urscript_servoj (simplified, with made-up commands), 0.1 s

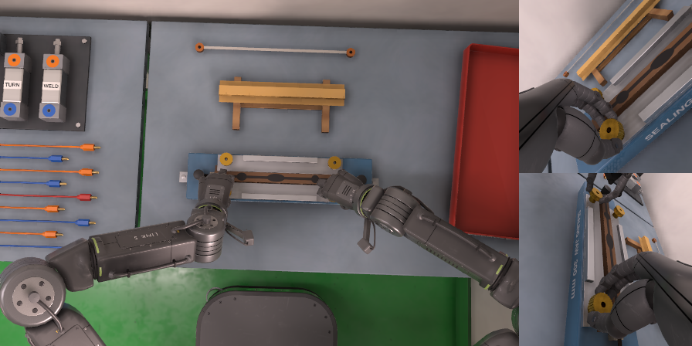R joints 112 51 -119 114 99 -38 -3, 485 -124 70, 0 -2 -100, 50 87 -2, 20, tips 14 23 104, 20 55 105, 6 56 105, -9 35 47, -18 35 43. L joints 119 37 -126 124 60 -59 93, 487 105 70, -1 0 -100, -100 8 1, 20, tips 13 -24 104, 22 -55 105, 6 -57 105, -8 -35 48, -18 -35 43. Torso joints 601. Base. Camera 403 25 1240, 11 1 -99, 3 -100 0
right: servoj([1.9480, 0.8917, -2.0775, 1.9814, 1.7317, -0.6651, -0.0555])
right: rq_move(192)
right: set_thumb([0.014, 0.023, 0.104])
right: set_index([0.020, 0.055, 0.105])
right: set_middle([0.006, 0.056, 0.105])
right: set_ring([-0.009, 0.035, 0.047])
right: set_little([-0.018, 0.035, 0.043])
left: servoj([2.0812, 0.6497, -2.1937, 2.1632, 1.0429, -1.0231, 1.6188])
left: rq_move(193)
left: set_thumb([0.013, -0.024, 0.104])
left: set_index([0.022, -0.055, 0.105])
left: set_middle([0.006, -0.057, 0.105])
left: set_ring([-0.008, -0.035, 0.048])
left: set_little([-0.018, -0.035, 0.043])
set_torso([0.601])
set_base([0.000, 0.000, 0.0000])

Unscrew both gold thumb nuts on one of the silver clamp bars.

right: servoj([1.7405, 0.8343, -1.8426, 1.7185, 2.1883, -0.9885, -0.9816])
right: rq_move(239)
right: set_thumb([0.013, 0.043, 0.097])
right: set_index([0.019, 0.044, 0.102])
right: set_middle([0.005, 0.045, 0.101])
left: servoj([2.0847, 0.4355, -2.1804, 2.0737, 1.2303, -1.3517, 2.1613])
left: rq_move(241)
left: set_thumb([0.016, -0.051, 0.093])
left: set_index([0.018, -0.041, 0.100])
left: set_middle([0.005, -0.043, 0.099])
left: set_ring([-0.009, -0.036, 0.047])
left: set_little([-0.018, -0.036, 0.042])
set_base([0.000, 0.000, 0.0004])
